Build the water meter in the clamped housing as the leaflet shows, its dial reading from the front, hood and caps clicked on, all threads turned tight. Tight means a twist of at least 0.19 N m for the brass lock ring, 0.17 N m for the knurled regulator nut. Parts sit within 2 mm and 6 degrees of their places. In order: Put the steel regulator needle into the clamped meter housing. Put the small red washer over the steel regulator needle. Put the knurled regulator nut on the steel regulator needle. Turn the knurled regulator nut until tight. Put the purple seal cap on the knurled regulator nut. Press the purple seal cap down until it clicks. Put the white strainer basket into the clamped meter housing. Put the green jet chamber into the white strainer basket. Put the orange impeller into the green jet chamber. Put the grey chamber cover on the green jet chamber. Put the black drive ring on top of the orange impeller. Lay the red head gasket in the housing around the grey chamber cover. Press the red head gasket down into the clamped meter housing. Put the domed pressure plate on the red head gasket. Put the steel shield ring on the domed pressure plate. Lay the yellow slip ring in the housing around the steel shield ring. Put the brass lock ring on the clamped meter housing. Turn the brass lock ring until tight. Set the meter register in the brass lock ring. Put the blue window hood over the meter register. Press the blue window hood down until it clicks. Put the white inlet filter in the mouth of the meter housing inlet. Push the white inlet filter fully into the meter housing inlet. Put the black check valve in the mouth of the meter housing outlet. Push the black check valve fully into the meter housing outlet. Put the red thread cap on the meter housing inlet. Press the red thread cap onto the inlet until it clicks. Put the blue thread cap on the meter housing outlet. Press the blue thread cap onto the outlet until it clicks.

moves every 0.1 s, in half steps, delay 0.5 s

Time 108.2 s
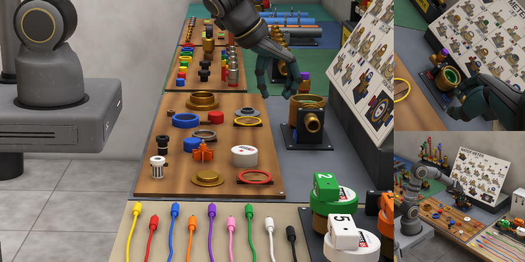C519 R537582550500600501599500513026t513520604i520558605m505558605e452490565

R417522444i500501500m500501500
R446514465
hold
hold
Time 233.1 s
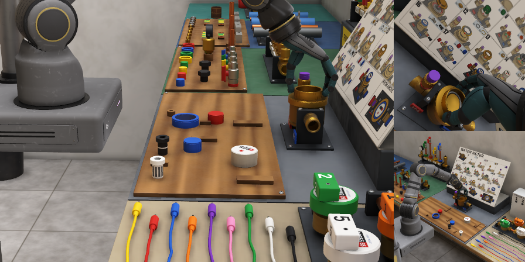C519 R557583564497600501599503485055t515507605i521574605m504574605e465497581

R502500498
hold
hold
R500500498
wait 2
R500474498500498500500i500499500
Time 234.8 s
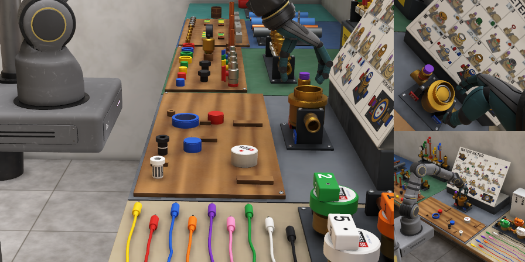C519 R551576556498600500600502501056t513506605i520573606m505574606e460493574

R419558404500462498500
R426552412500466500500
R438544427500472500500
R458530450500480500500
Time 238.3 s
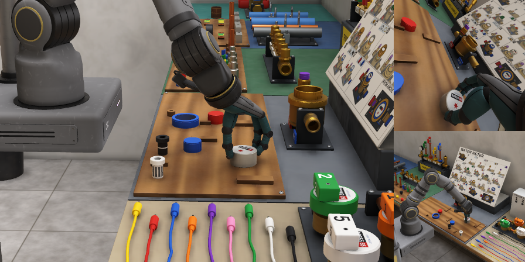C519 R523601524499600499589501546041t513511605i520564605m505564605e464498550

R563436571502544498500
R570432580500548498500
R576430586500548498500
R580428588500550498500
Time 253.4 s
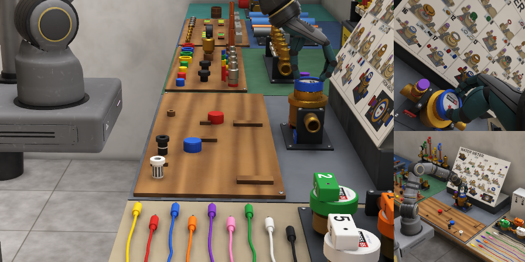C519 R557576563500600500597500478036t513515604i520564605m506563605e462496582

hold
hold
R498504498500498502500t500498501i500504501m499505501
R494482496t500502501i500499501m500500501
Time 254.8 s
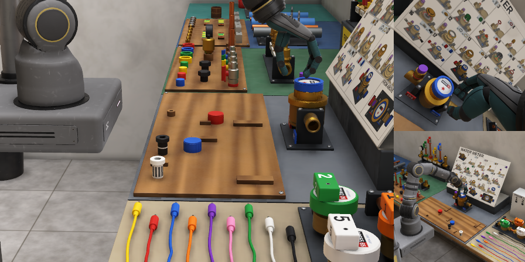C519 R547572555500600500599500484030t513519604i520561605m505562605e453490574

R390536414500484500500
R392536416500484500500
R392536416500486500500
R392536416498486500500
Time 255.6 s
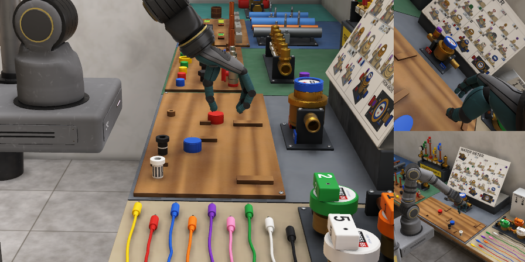C519 R513583529500600500600500500033t513517604i520562605m505562605e440486563

R444518457
R469510476
hold
hold
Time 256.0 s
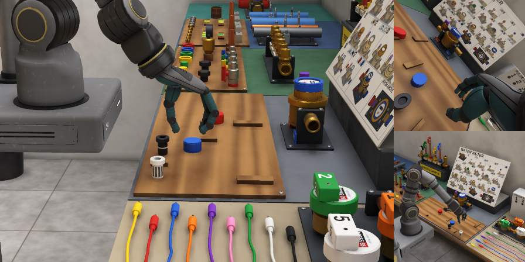C519 R496588516501600500600499507033t513517604i520562605m505562605e442487559

R500500498500500500500
hold
hold
hold
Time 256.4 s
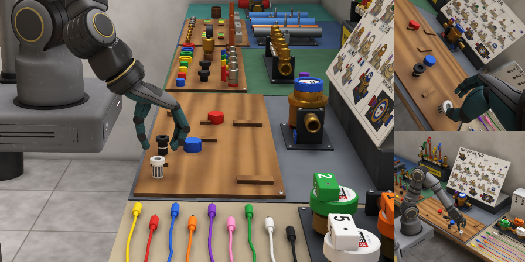C519 R486592508500600500599500513033t513517604i520562605m505562605e447489554

hold
hold
R502500502
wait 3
R502500500
hold
hold
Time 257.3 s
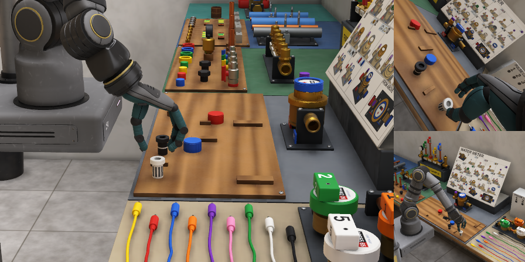C519 R485592507500600500599500513033t513517604i520562605m505562605e447489554

R502512500
R500524500
R500534500
R500536500t500502500i500497500m500497500
R500528500t500504500i500495500m500495500
Rt500504500i500495500m500495500
Rt500504500i500495500m500495500
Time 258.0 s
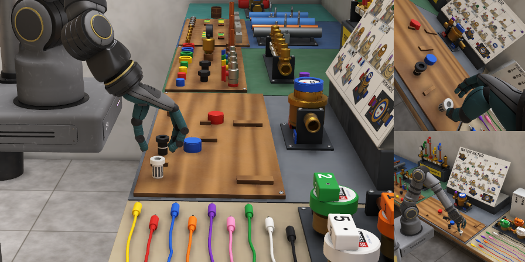C519 R485592507500600500599500513033t513517604i520562605m505562605e447489554

R502502500t500503500i500495500m500495500
Rt500503500i500495500m500495500
Rt500499500i500495500m500495500
Rt500503499i500498499m500498499
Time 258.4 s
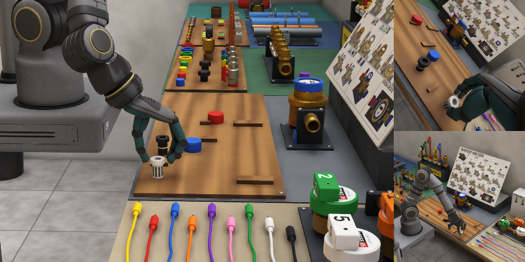C519 R485598507500600500599500513027t513519604i520559605m505559605e451491552

Rt501512497i499496498m500496498
R500496500t502520494i499494497m499494496
R502474504494498504500t502520493i499492497m499492496
R507450510488494509500t501519494i498491497m500491496
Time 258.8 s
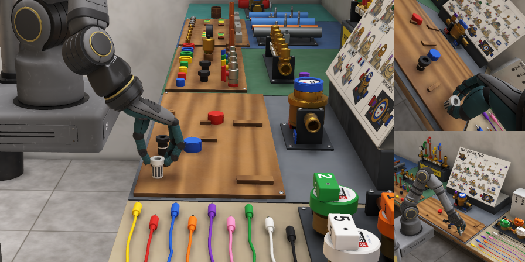C519 R485598507500600500599500513020t513521604i520554606m505554606e452492551

R520432533477490515500i498490497
R533432554471486523500t501517495
R543448566467484526500
R549468571464482530500
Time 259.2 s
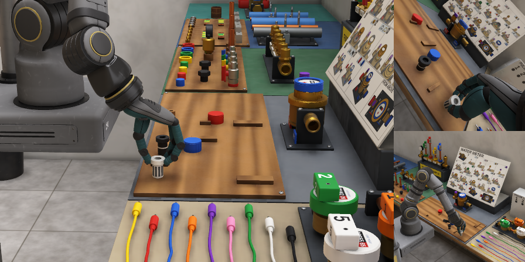C519 R485598507500600500599500513017t513524604i520553605m505553605e452492551

R556488581464480532500
R565500593464480534500
R571506606464480534500
R574510612464480534500
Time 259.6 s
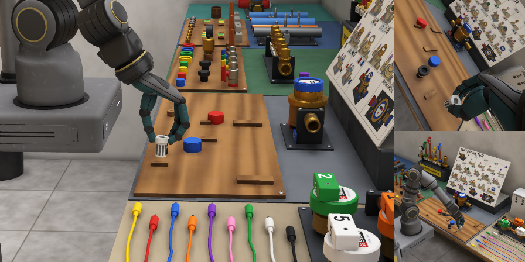C519 R488589512491599489598510517017t513524604i520553605m506553605e441487559

R574512616464480534500
R574514616464480534500
R574514616464480532500
R574514616464480532500
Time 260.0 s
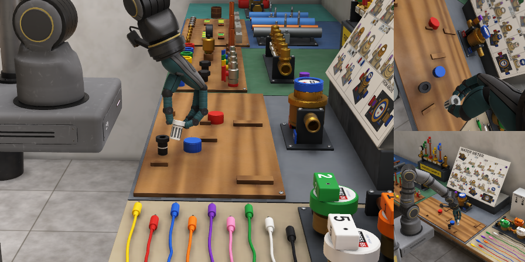C519 R495587525476592470592531524017t513523604i520552605m506553605e433485564

R572516620463480526500
R574516624463480520500
R574516628461480510500
R576516630460478502500
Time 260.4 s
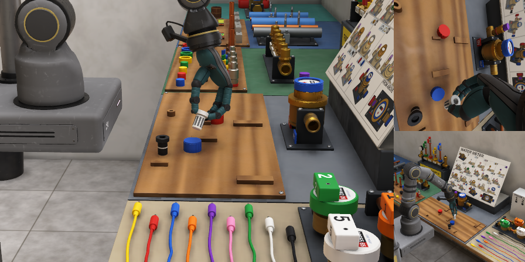C519 R506588542465579450581552526017t513523604i520552605m506553605e442486567

R575518634458478496500
R577518634458476492500
R577518634458476490500
R575518632458476492500
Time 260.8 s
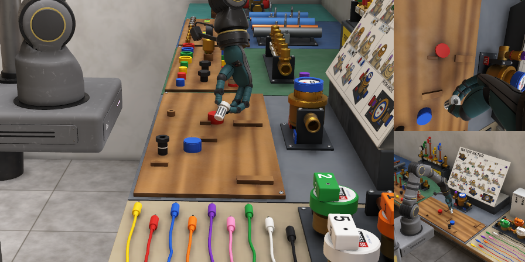C519 R517590560461562432570568522017t513523604i520552605m506553605e457491575

R574518622456474492500
R573516608456474492500
R582516578454474492500
R592514547456476494500
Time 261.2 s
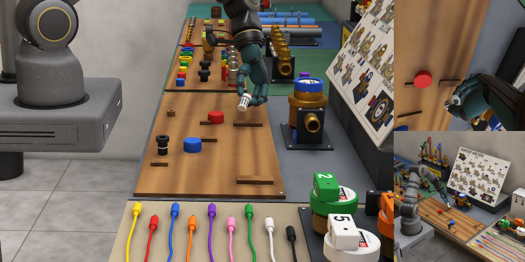C519 R529592579470546416569571514017t513523604i520552605m506553605e468501589

R596512505458480498500
R591508475462484500500
R566504465472490503500
R539500474484494501500
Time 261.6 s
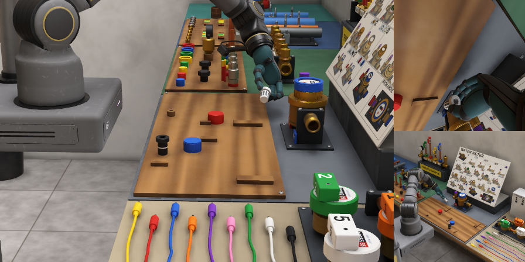C519 R541594598483526405570571507017t513523604i520552605m506553605e475518603

Rt501519494m499492497
hold
hold
hold
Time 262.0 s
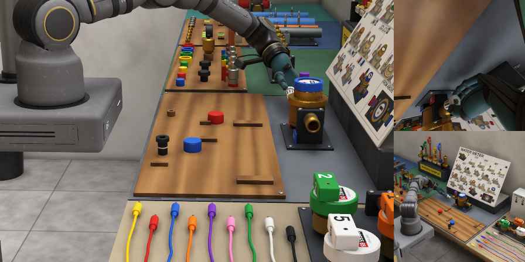C519 R555595600493505400571571499017t513523604i520552605m506553605e480539609

hold
hold
hold
R498498496
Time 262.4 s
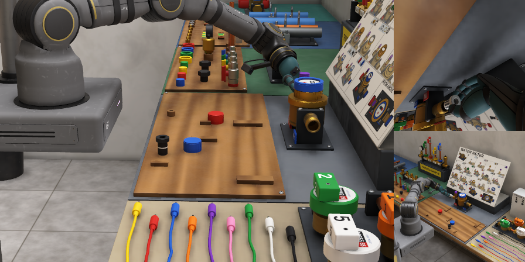C519 R559595598495500400571571496017t513524604i520553605m505553605e482546607

hold
hold
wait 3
R500498494
R499498488502498500500
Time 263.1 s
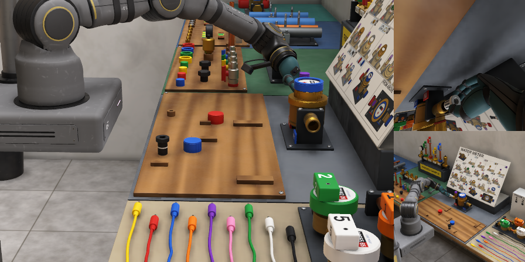C519 R559595597495500400571571497017t513524604i520553605m505553605e482546607

R497498484
R497498482
R497500482502500500500
R497500482
R497500484
hold
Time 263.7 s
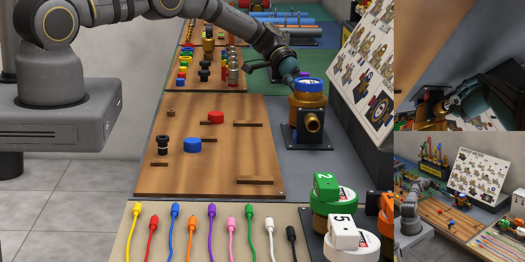C519 R559595597495500400571571497017t513524604i520553605m505553605e482545607

hold
hold
R501498490
hold
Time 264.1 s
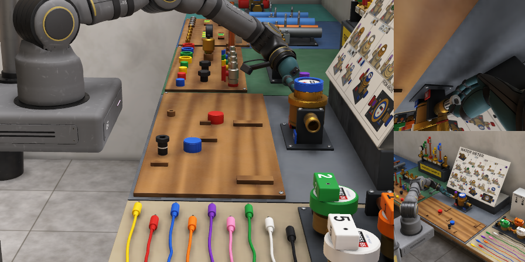C519 R558595595496501400571571498016t513524604i520553605m505553605e481541607

hold
R500498494
R500498498t502514496i498492498m500494498
Rt501505499i499497499m500498499
Rt500499500i500501500m500501500
Rt500499500m500501500
Rt500498500i500501500m500501500
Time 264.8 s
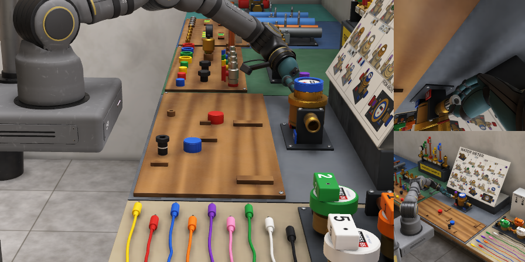C519 R558595594496501400571571498016t513524604i520553605m505553605e481540607

Rt500498500i500502500m500502500
Rt500495500i500506500m500505500
Rt500496500i500507500m500506500
Ri500504500
Rm501502500
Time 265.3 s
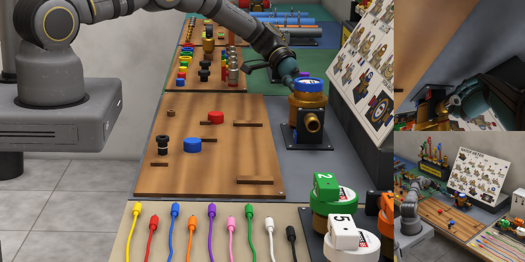C519 R558595594496501400571571498020t513522604i520555605m505555605e481541607

R502500502
R503498514498500500500
R503498526
R501498526
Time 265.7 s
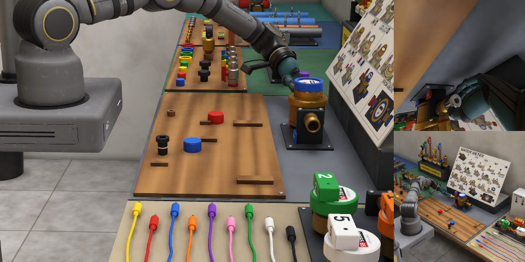C519 R558595594496501400571571498029t513519604i520560605m505559605e481540607

R501498516498500500500
R500500506
Rt500502500i500497500m500498500
Rt500508500i500491500m500492500
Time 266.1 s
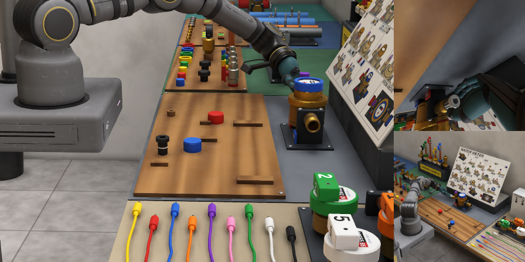C519 R558595595496501400571571498031t512518604i520561605m506561605e481541607

Rt500511500i500488500m500489500
Rt500510500i499494500m500490500
Rt500503500i499494500m500495500
Rt500503500m500497500
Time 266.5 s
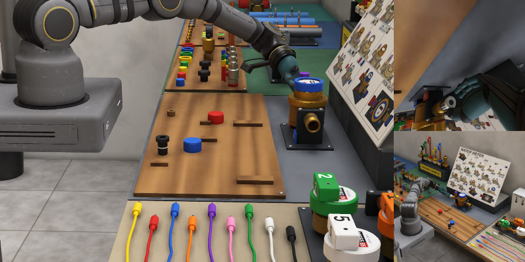C519 R558595598496500400571571497031t512518604i520561605m506561605e482546608

Rt500501500i500498500
Rt501508498i499496498m499496498
Rt500501500i500499500m499500500
Rt501505498i500497499m500497499
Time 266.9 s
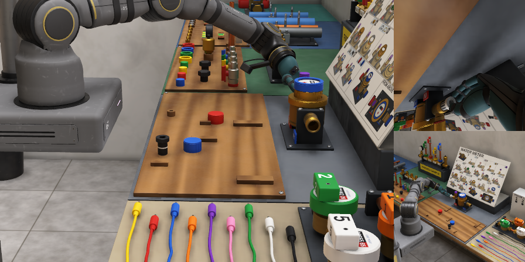C519 R558595598496500400571571497010t513528604i520551606m506550605e482546608

Rt500498501i501502500m500501501
hold
Ri500502501m500502501
hold
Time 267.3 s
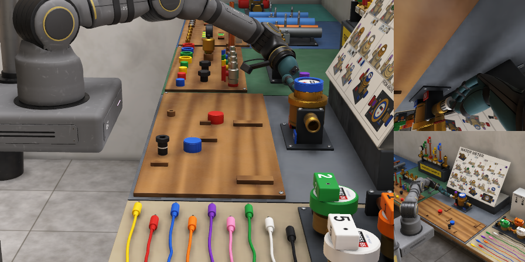C519 R558595598496500400571571497002t513532603i519547605m505547604e482546608

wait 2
R500498496
R499498490
R499498486
R499498482
R499498482
R499498478500502500500
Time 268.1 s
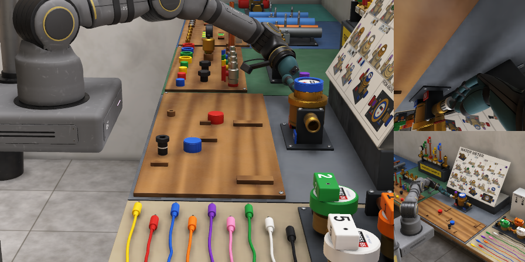C519 R558595598496500400571571497005t513530604i520548606m505548605e482546608

R497498474
R498498470
R498498468
R498498466i501501500m501501501
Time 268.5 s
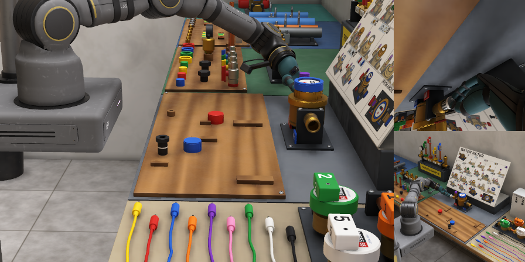C519 R558595597496500400571571497005t513530604i520548605m505548605e481544608

R498496462t500499500
R498496460
R498498460
R498498456
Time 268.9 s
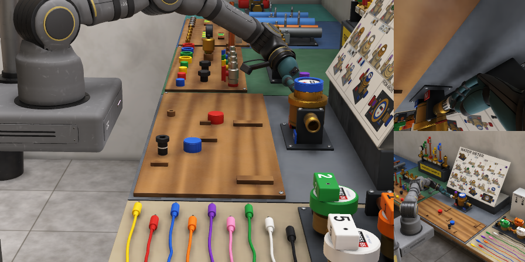C519 R558595597496500400571571497004t513531604i520548605m505548605e481542608

R496498456t500506499i499498500m499498500
Rt501512496i499495498m499495498
Rt502517493i498493497m499493497
Rt502514494i499495498m500494497
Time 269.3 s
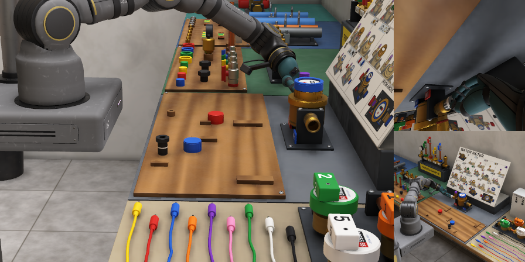C519 R558595595496500400571571498005t513531604i520548605m506548604e481541607

R499500476500502500500t502512496i500499500m500496499
R503502478
hold
Rt502509497i500501501m500501500
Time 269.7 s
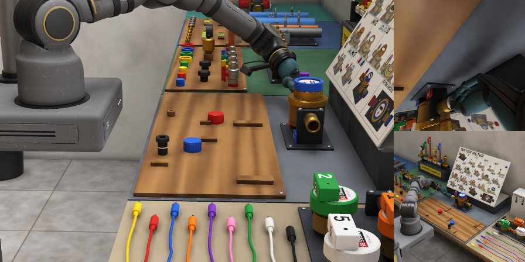C519 R558595592496500400571571497003t512531604i519545604m505547604e481539607

Rt502506498i500503501m500502501
R503502478t501502500i501504502m500503502
R503502474t501501500i501505502m500504502
R503502472
hold
Rt501501500
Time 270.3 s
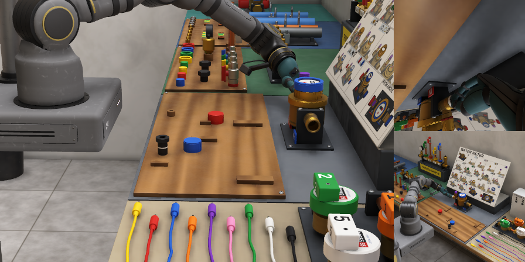C519 R557594592495500400571570497000t512534603i519541603m505543602e481538607

R503502472t501503499m500503501
Rt502504499i501504502m500502501
Rt502505498i501503501
Rt502508497i500502501m500500501
Rt502510497i500501501m500499500
Rt502513495i500500501m500498499
hold
R504502470t502512496m500499500
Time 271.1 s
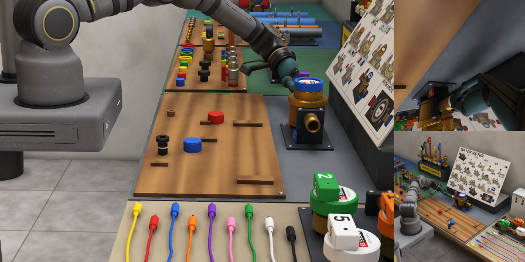C519 R557594591496500400571571497000t512533603i519541603m505544602e481538607

R502502466t502510497i500502501m500501501
Rt502508497
Rt502505498i501504501m500502501
Rt502503500i501505502m501503502
R502500466t502505499i501504502
Rt502509497i500502501m500501500
Rt502510497i500501501
Rt502509497
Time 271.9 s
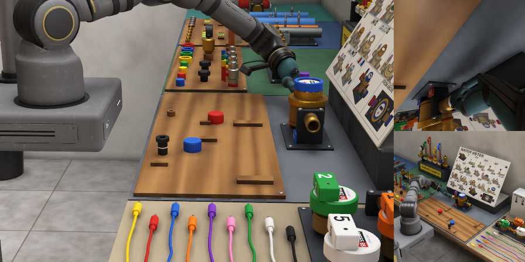C519 R557595591496500400571570497000t511533603i518541603m505543602e481537607

Rt503511496m500499500
hold
R502502462
R502502458t503510497
Rt502509497m500501501
Rt502508498i501502501
Rt502507498
Ri501503501m500502501
Rt502506498
Rt502507498
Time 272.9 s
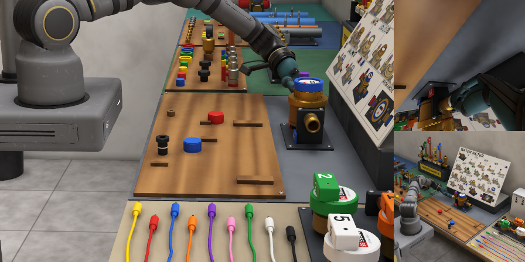C519 R557594591496501400571570498000t511533603i518541602m505543602e481537607

Rt503510497i500501501m500499500
Rt503514495i500499500m500498499
R504502462
R505502484t503510497i500501501m500501500
R502500508502502502500t502500500i501507502m500506502
R482488531514502505500t501488501i501515503m501515503
R456474548530502507500t501481502i502522503m501520503
R429464551541504512500t501482501i501520502m501518502
R412460538549506512500t500491501i500508501m500508501
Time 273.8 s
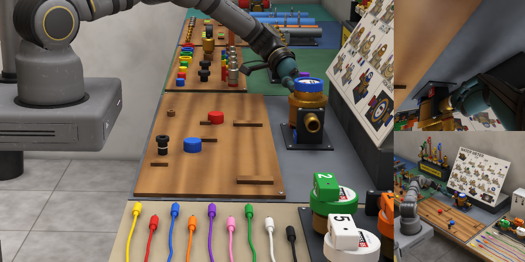C519 R557594591496500400571570497000t511534603i519541602m505542602e481537607

R415468512551508515500t500498500m500501500
R423476484551510515500i500498500
R428486454551512515500
R425492430551514517500
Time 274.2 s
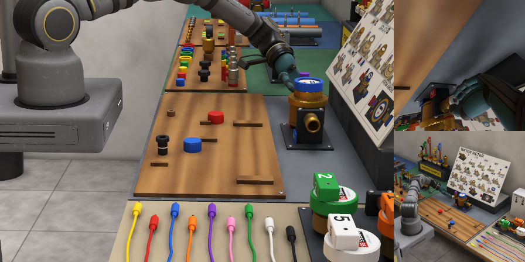C519 R554593595494508400569572502025t512521604i520559605m506559605e480535607

R422496414551516517500
R421498406551516517500
R421498402551516515500
R421500400551514515500
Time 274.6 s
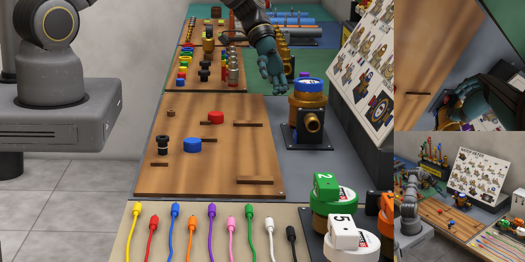C519 R541589597489533406564574519034t513516604i520563606m506563605e474516602

R421500400552514511500
R419500400552514507500
R421500402550512497500
R421500404549512484500
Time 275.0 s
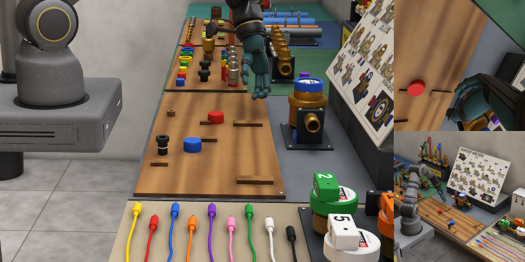C519 R530589585479555419560573534034t513516604i520562605m506563605e467501589

R423500406545510476500
R421500406543512472500
R423500406543512472500
R423502406543512472500
